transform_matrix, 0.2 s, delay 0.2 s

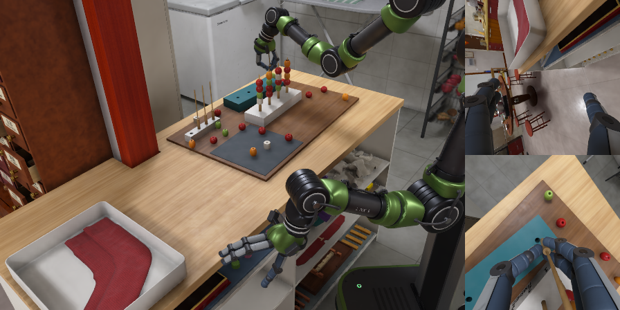R 464 -754 125, -16 -27 -95, -97 -15 21, 0, tips 0 -8 145, 12 9 146, -12 7 146. L 593 352 103, 78 20 -60, -58 -15 -80, 126, tips 0 75 145, 12 -74 147, -12 -74 147. Base. Camera 581 1011 861, 3 -83 -56, -100 0 -6
right matrix: 0.201 -0.966 -0.160 0.464 -0.952 -0.154 -0.266 -0.754 0.233 0.206 -0.950 0.125; gripper: 0.000; thumb: 0.000 -0.008 0.145; index: 0.012 0.009 0.146; middle: -0.012 0.007 0.146
left matrix: 0.247 -0.578 0.778 0.593 -0.969 -0.149 0.198 0.352 0.002 -0.802 -0.597 0.103; gripper: 0.126; thumb: 0.000 0.075 0.145; index: 0.012 -0.074 0.147; middle: -0.012 -0.074 0.147
base: 0.000 0.000 0.000

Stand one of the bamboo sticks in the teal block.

right matrix: 0.201 -0.966 -0.160 0.466 -0.951 -0.154 -0.267 -0.752 0.233 0.206 -0.950 0.125; thumb: 0.000 -0.004 0.144; index: 0.012 0.005 0.145; middle: -0.012 0.006 0.146
left matrix: 0.247 -0.578 0.778 0.593 -0.969 -0.150 0.197 0.352 0.003 -0.802 -0.597 0.103
